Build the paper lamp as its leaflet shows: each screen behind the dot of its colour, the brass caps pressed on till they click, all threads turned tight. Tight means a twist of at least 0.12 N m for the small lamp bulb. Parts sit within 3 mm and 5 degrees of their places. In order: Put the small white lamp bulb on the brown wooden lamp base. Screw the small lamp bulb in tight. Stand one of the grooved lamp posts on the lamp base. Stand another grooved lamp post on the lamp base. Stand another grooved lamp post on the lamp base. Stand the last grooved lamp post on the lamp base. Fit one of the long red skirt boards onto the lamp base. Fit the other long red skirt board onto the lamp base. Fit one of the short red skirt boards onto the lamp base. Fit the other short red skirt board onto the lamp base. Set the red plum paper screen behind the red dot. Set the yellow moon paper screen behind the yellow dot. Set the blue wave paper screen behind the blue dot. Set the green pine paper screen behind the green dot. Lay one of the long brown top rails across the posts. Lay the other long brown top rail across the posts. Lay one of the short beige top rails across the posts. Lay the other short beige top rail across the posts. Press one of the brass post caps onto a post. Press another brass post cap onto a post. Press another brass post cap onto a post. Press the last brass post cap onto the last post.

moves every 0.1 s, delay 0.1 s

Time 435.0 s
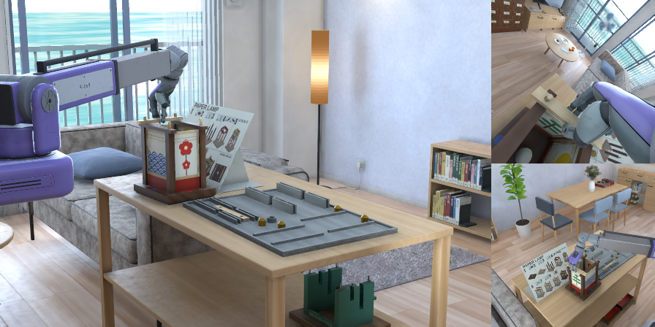C512 R423589868508600494437510577019t515529622i524564623m507563623r492529567l482531560e430538828

Rt500499500i500501500m500501500r500500499l501500500
Rt500499500i500502500m500501500l500500501
Rt500495500i500505500m500505500r500500501
Ri500505500m500507500r500500504l500500502
Rt500497500r500501507l501500506
Ri500502500r499501508l500501509
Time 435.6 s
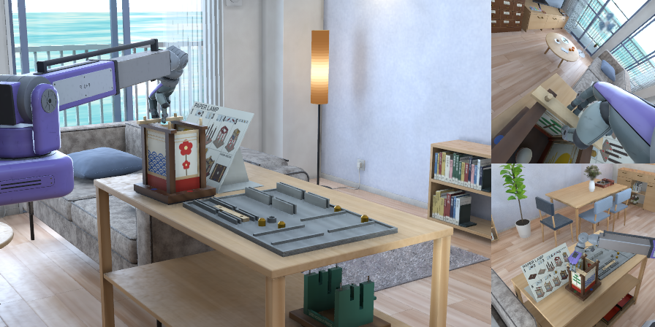C512 R423590868508599494437510577029t515524622i524569623m507568623r492529569l482531560e430538828

Ri500502500r499502506l500502508
Rr500501503l500501502
Rr500501501l500501502
Rr500500501l500501502
hold
R500496498
R500485498
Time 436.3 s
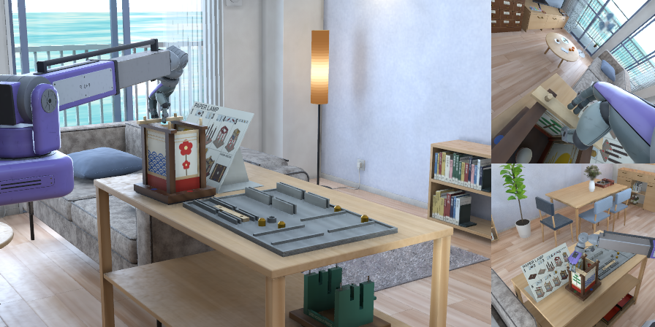C512 R423590868508599494437510577033t515523622i524572623m507571623r491531578l482532570e430538828

R500473499
R500465499
R499465499
R499477498
hold
